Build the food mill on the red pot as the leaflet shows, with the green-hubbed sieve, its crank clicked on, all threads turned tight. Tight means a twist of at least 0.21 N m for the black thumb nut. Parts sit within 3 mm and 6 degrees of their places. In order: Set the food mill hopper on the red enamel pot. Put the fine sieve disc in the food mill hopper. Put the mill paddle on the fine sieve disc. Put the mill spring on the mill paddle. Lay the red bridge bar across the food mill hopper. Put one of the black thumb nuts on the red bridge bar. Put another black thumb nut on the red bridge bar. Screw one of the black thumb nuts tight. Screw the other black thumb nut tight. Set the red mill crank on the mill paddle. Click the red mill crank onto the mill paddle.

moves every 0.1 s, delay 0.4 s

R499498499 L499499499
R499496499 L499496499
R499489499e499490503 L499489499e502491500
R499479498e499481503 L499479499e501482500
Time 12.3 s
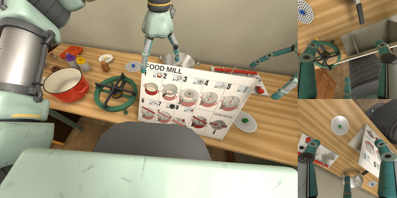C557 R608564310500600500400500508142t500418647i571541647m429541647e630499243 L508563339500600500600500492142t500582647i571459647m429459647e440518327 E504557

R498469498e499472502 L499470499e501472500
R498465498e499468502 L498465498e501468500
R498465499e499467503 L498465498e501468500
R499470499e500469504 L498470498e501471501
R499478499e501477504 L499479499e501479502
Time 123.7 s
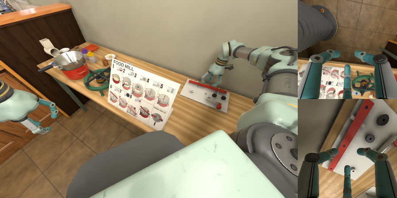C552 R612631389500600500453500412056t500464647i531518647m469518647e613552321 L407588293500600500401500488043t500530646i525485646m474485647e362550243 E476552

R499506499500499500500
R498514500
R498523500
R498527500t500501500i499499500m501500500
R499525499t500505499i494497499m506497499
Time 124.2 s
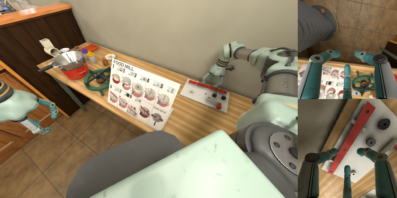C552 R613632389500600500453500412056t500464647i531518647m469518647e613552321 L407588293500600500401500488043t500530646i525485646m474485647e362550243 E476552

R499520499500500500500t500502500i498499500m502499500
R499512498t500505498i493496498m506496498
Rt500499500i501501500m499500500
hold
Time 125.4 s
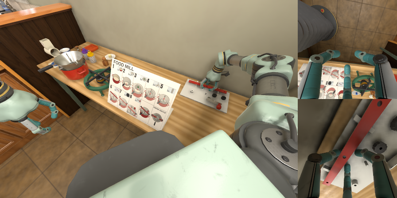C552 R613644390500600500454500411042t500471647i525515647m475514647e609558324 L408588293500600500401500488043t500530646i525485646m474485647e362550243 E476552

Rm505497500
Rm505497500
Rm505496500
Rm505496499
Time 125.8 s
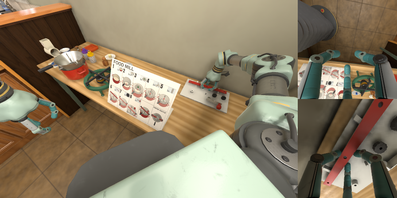C552 R613643390500600500454500411035t500472647i521512647m479513647e609558324 L408588293500600500401500488043t500530646i525485646m474485647e362550243 E476552

Rm506495499
Rt500507498i493496498m506495497
Rt500512495i487493494m511492493
Rt500517493i482490491m515490490
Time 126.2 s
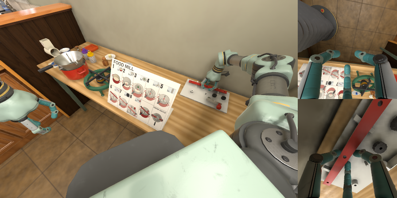C552 R613643390500600500454500411033t500471647i522512647m483511648e609558324 L408588293500600500401500488043t500530646i525485646m474485647e363550243 E476552

Rt500516494i488492494m512489492
Rt500516494i495493497m508487494
Rt500515495i499492499m503488496
Ri500492498m502487496
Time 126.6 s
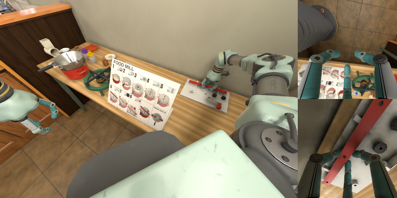C552 R613644390500600500454500411024t500473647i515510645m489510646e609558324 L408588293500600500401500488043t500530646i525485646m474485647e362550243 E476552

hold
Rt500516494i500492498m501487496
hold
R499496499t500517493i501492499m501487496
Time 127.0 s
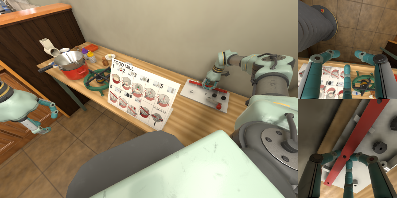C552 R613644390500600500454500411019t500473647i511509643m493509644e609558324 L408588293500600500401500488043t500530646i525485646m474485647e362550243 E476552

R498487499m500486497
R494476499
R478467500i502492499m499486497
R461462501
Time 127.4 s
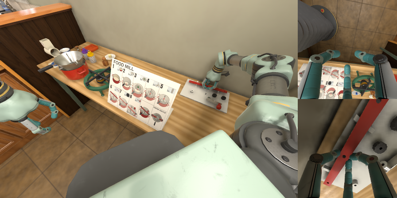C552 R613643390500600500454500411019t500472647i511508643m493508644e609558324 L408588293500600500401500488043t500530646i525485646m474485647e362550243 E476552

R445462502i503491499
R437462503
R434463503e482479515
R433463504
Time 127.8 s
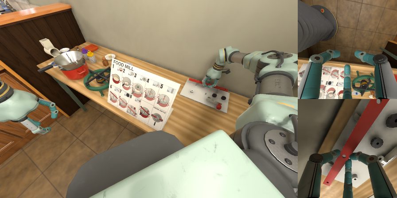C552 R608636390500600500454500411020t500471647i512508644m492508644e610554323 L407588293500600500401500488043t500530646i525485646m474485647e362550243 E476552

R434463503
R433463503
R433464503
R433463503
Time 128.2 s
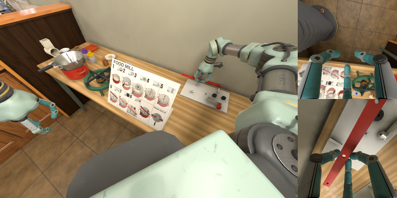C552 R589625392500600500454500411020t500471647i512507644m492507644e607547326 L408588293500600500401500488043t500530646i525485646m474485647e363550243 E476552

R433464503t500519492m499487497
R433463503
R433464503
R433463503
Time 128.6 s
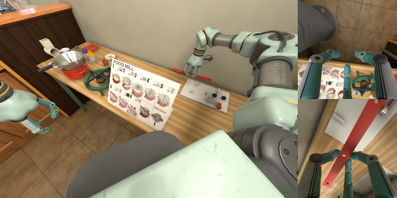C552 R568615394500600500454500411020t500471647i512507644m492507644e600542331 L408588293500600500401500488043t500530646i525485646m474485647e363549243 E476552

R434464503
R434464503
R435465503
R438466503
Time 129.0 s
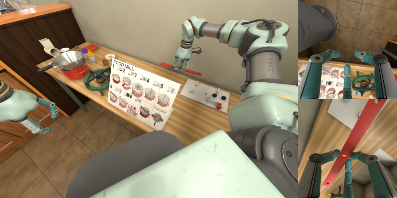C552 R548604396500600500454500411020t500471647i512507644m492508644e588536337 L408588293500600500401500488043t500530646i525485646m474485647e363549243 E476552

R447471502
R459477501
R475485500
hold
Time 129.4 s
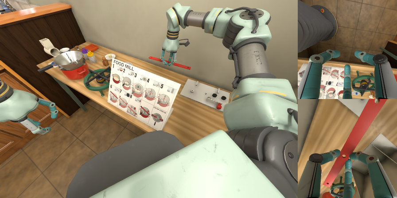C552 R528594397500600500454500411020t500471647i512507644m492508644e573530342 L408588293500600500401500488043t500530646i525485646m474485647e363549243 E476552

R496496499
hold
hold
hold
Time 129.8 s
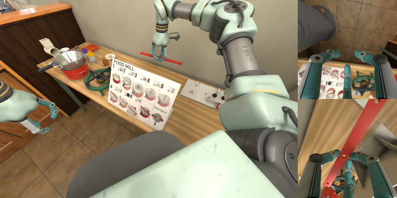C552 R518588398500600500454500411020t500471647i512507644m492508644e564528343 L408588293500600500401500488043t500530646i525485646m474485647e363549243 E476552

hold
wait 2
R502499498
hold
hold
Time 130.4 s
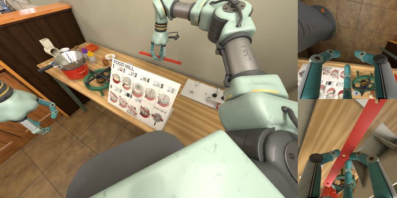C552 R517588398500600500454500411020t500471647i512507644m492508644e563528343 L408588293500600500401500488043t500530646i525485646m474485647e363549243 E476552

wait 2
B502502500
B508507500
B518515500
B527523500
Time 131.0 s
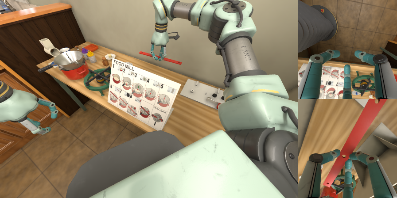C552 R518588398500600500454500411020t500471647i512507644m492508644e563528343 L408588293500600500401500488043t500530646i525485646m474485647e363549243 E476552

B536530500
B543535500
B548539500
B550542500
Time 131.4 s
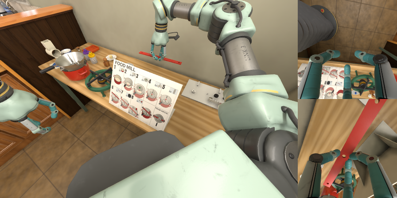C552 R517588399499600500454500411020t500471647i512507644m492508644e560528345 L407588294499600500401499488043t500530646i525485646m474485647e360550244 E476552

B551543500
B550542500
B548539500
B543535500
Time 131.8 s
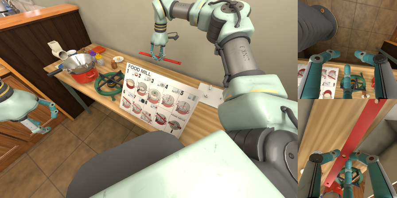C552 R518589398500600499454500411020t500471647i512507644m492508644e563528343 L408589293500600499401500488043t500530646i525485646m474485647e363550243 E476552

R502498498 B537530500
B528524500
B520517500
B510508500
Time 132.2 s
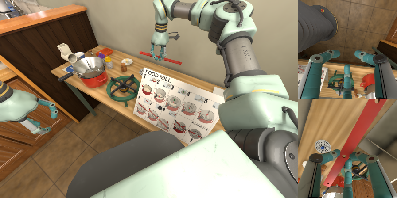C552 R518588398500600500454500411020t500471647i512507644m492508644e564528343 L408588293500600500401500488043t500530646i525485646m474485647e364549243 E476552

B505503500
B508504500
B517508499
B526513499
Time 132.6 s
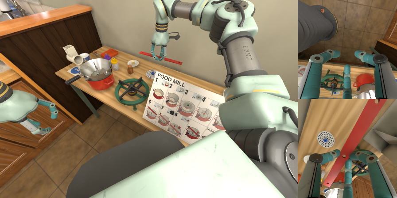C552 R519588397500600500454500411020t500471647i512507644m492508644e566527342 L409589292500600500401500488043t500530646i525485646m474485647e365549242 E476552

B534517500
B540521500
B545522500
B549524499
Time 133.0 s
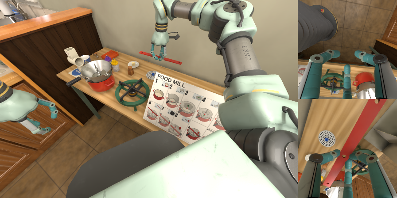C552 R517588399499600500454500411020t500471647i512507644m492508644e560528345 L407588294499600500401499488043t500530646i525485646m474485647e360550245 E476552

B551525499
B552526499
B551525500
B550524500
